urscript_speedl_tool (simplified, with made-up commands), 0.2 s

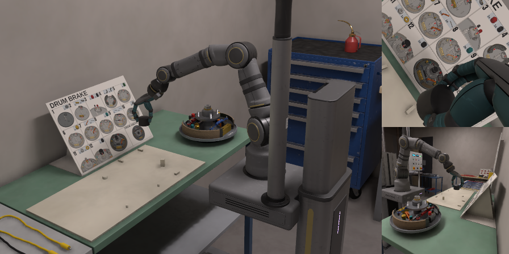R -209 671 1710, 0 100 -1, -93 0 36, 37, tips 12 13 104, 20 63 105, 5 64 105. Base. Camera 1689, -1 38 92, 100 3 0

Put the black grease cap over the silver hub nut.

speedl(in_tool([-0.226, -0.075, -0.020, 0.00, 0.01, 0.13]), a=5)
rq_move(184)
set_thumb([0.008, 0.001, -0.001])
set_index([0.000, 0.000, 0.000])
set_middle([0.000, -0.005, -0.002])
set_base([0.000, 0.000, 0.00])
